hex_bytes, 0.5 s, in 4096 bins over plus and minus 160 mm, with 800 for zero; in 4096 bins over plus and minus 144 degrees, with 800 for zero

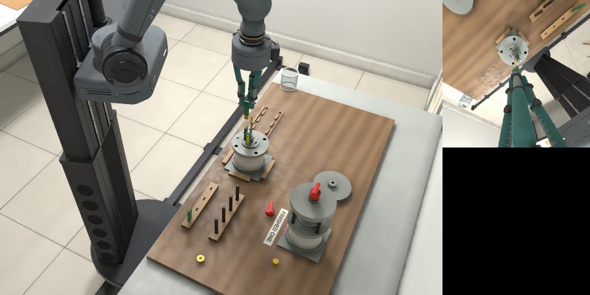R 75 822 976, -1 100 0, -44 0 -90, 17. Base. Camera 1070, 0 72 70, 100 0 0

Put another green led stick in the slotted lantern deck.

9107D5A4B7FF7FF803E57800800800
